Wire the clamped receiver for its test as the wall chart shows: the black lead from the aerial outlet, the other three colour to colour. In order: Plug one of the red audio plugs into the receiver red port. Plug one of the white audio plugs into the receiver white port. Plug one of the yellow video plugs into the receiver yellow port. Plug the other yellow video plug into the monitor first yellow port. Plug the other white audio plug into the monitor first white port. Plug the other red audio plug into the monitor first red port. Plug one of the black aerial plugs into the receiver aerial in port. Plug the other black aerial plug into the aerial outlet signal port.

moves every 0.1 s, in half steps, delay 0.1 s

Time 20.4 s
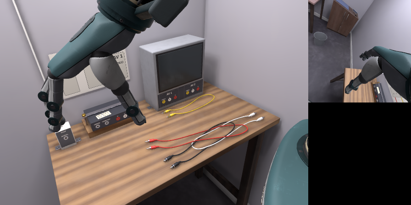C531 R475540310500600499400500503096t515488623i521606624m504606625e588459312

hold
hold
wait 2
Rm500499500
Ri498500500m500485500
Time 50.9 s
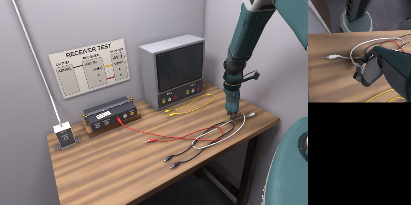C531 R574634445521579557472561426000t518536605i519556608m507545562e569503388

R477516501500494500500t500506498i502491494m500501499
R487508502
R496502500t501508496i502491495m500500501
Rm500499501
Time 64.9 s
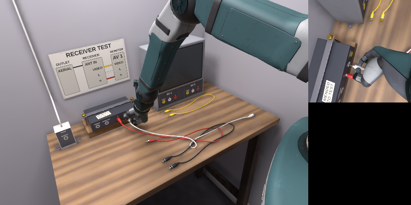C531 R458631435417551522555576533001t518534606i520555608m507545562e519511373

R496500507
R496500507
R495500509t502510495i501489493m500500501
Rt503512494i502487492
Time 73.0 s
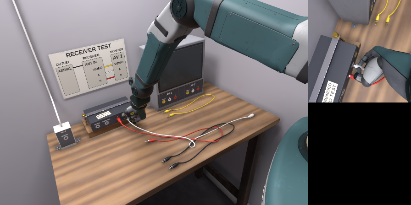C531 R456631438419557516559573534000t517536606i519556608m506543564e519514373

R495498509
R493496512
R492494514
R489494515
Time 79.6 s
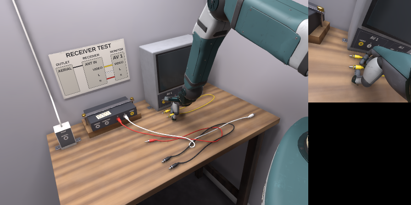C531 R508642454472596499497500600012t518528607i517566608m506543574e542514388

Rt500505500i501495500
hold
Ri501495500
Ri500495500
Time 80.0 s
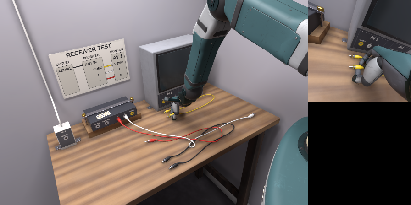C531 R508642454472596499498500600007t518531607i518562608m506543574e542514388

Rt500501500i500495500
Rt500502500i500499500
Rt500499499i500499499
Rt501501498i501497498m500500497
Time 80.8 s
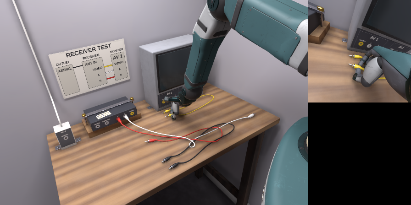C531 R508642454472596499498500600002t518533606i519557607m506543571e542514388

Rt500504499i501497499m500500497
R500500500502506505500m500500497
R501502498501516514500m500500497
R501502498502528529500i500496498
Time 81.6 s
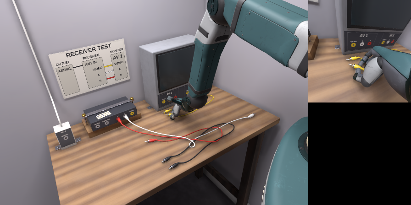C531 R507642454447583515525499597001t518534606i519556608m507544565e542518389

R499504497515522543500
R501504498510512527500
R500502500505506512500
hold
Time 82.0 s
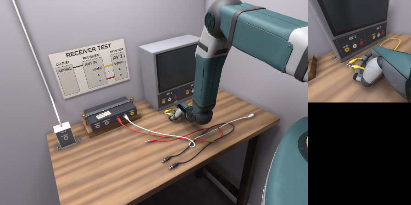C531 R506642454429562533542500591002t518534606i519556607m507545565e541526391

R500502500502500501500
hold
hold
hold
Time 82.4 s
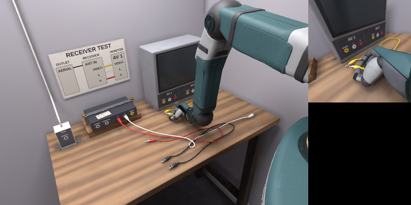C531 R506641454428560535543499590002t518534606i519556607m506544564e541527391

hold
Rt500508496i501493497m500500501
Rt502515492i503487493
R498500499t502519488i504483489m500501500
R498494499m500501499
R498478499t502519488i504482488
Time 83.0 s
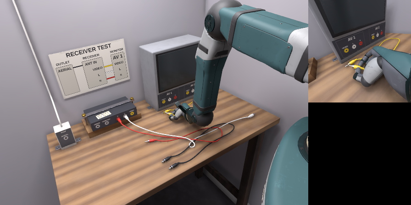C531 R507641454428560535543499590000t518535606i518556608m506544565e541527391

R498462499497500501500m500500499
R491450495494502503500m500500499
R480446491487502506500
R459460479472506514500
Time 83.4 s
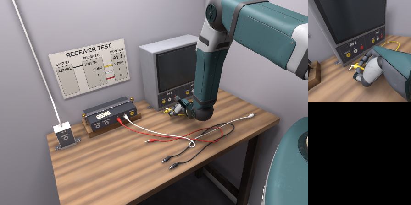C531 R506634454427560534543502590000t518535606i518556608m506545564e541519389

R439478465457510519500
R426490456447516520500
R417494453442520518500
R413496451440524512500
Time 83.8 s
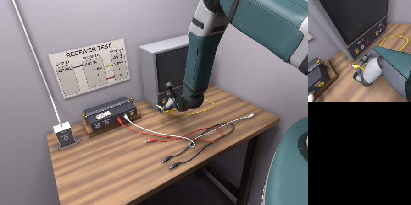C531 R494628447422558523548533581000t518535606i519556608m506545563e536508383

R416498450443526507500
R421502457451526502500
R428504468458524497500
R445510487472516496500
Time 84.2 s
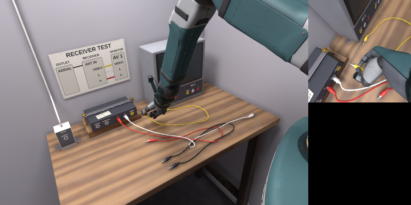C531 R476628437421559514557564551000t519535606i519556608m506545563e528504375

R463514504486508497500
R478512510494504499500
R490508510
R497504505
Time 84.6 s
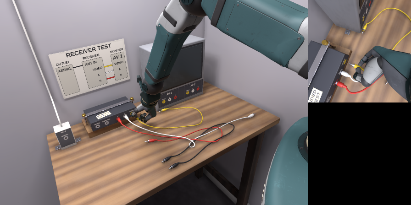C531 R467631436423563512562570536000t519535606i519556608m506545563e523508375

hold
R499500502
hold
hold
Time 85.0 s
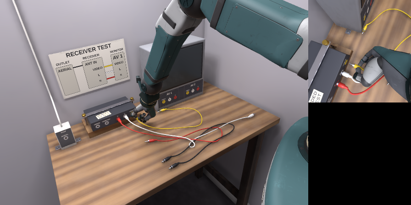C531 R467631437423563512562570536000t519535606i519556608m506545563e523509375

R499500506496498495500
R497500510492494491500
R494500510493496492500
R495500509496498495500
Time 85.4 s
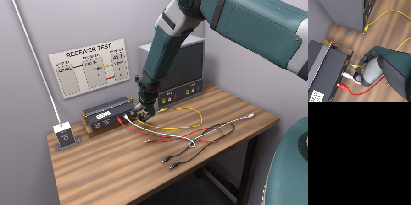C531 R467631438424565509563569536000t519535606i519556608m506545563e523511375

R496498507
R496498507
R496500507
R496500507
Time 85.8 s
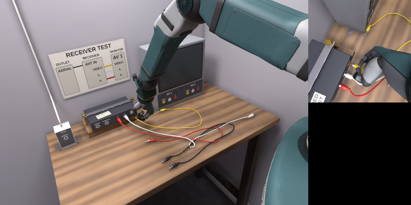C531 R466631439426567506565568535000t518535606i519556608m506545563e523512376

hold
R498500503t501518489i504482487
hold
hold
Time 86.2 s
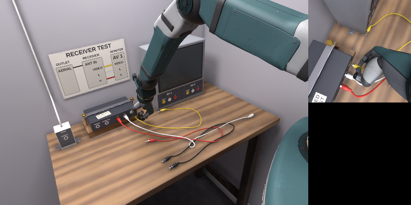C531 R465631440426567506565568535000t518535606i519556608m506545563e522512376

R496500507
R491498511
R490498513
R490498513
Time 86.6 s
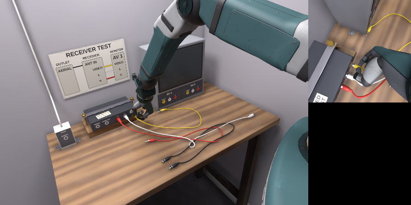C531 R465631441426567506565568535000t518535606i519556608m506545563e522513376

R492496514
R489496515
R489496515
R488496514
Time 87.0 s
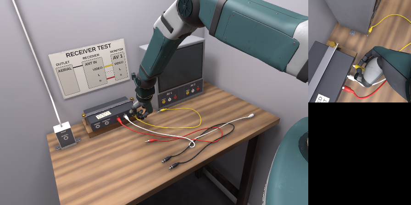C531 R464631442426567506565568534000t516536606i519556609m506545563e522514377

R489496515
R493498512
R494498510
hold
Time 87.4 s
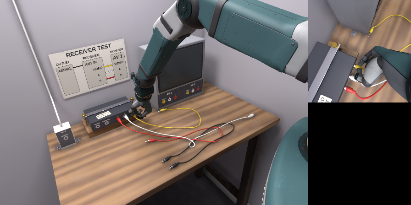C531 R464631443426568506565568534000t515536606i518556609m506545563e522515377

R491498511
hold
R490498513
Rt505517491i504481486
R490498513t505518490i504482487
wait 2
R492498509
R494498506
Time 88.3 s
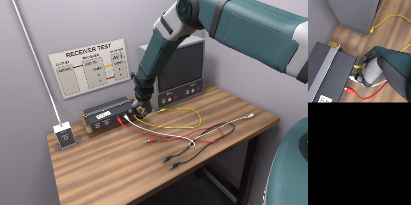C531 R464631443426568506565568534000t514536606i518556609m506545563e522515377

R498498503
R500500500
R502500497
R503500495
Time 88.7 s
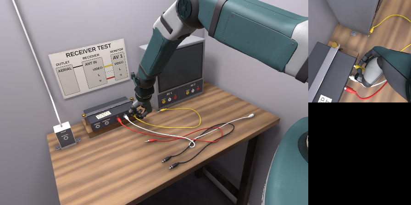C531 R464631443426567507565568535000t515536606i519556609m506545563e522515377

hold
hold
hold
Rt502510495i502490494
Rt499500500i500499500
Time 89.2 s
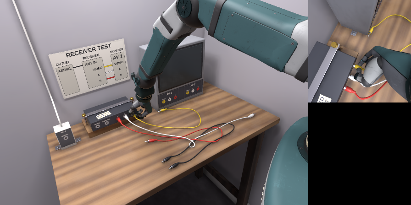C531 R464631443426567506565568535000t516536606i519556609m506545563e522514377

Rt500498500i500502500
Rt500495501i499504500
Rt500493500i499511499m500499503
Rt500492501i498510499m500499506
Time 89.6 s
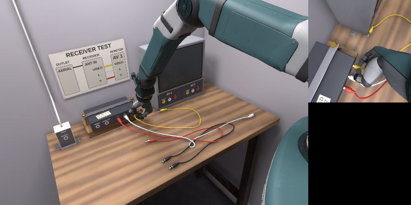C531 R464631442426567506565568535003t516534607i519557609m506545563e522514377

Rt501497499i499505499m500498507
Rt501500499m500499507
R505496498m500500505
R516488493500502500500
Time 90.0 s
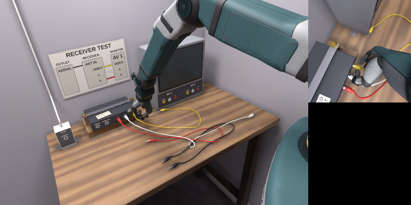C531 R464631442426567506565568535013t517527606i517566608m506543571e522514377

R527476485t500501500
R536462477500502500500m500500501
R545458477503500499500
R553464488505494498500
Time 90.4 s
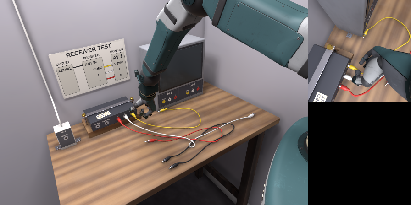C531 R469626439426567508565568534012t517528606i517566608m506543574e525507375

R554482510509484496500
R553504532514476492500
R554520547517472491500
R555522552518472489500
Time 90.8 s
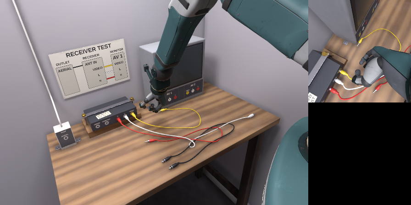C531 R481622441428569505563563545012t517528606i517566608m506543574e531500375

R556522550519472488500
R556522550519472488500
R555522552520472486500
R555522552520472486500
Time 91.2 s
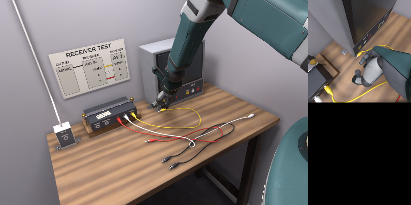C531 R492627451434575499556550566012t517528606i517566608m506543574e537505382

R554520551519472483500
R556522548519472483500
R544522539515478486500
R527524525509488492500
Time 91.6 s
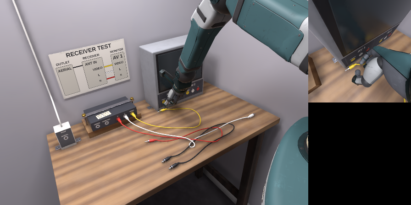C531 R504632462444583497545534583012t517528606i517566608m506543574e543511387

R514526512505494496500
R507526504
R503524499
R500520496
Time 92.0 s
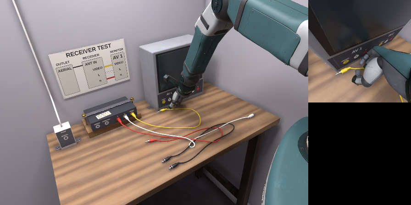C531 R508638465448585497541528587012t517528606i517566608m506543574e545516390

R502512488
R508504477
R512502467
R514502460
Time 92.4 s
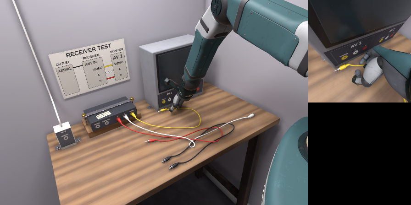C531 R509641463448585497541528587012t517528606i518566608m506543574e545517390

R515502453
R516502452
R514502455
R513502461
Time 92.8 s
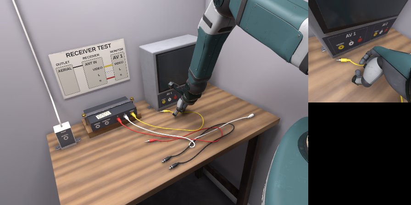C531 R513641454447585498541528587012t517528606i518566608m506543574e545512388

R508502474
R502502488i499500500
hold
hold
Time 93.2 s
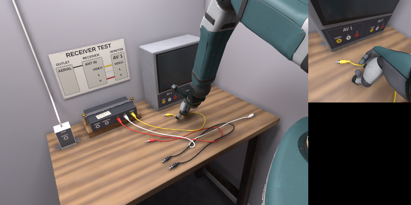C531 R515641448448585497541528587011t517528606i518566607m506543574e546510387

hold
hold
hold
hold
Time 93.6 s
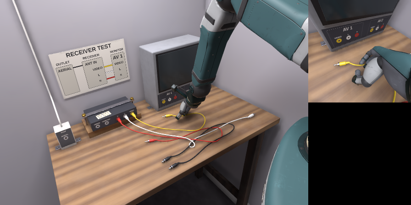C531 R515641448448585497541528587011t517528606i517566607m506543574e546510387

hold
R497500498i499499501
R497492501
R496480502
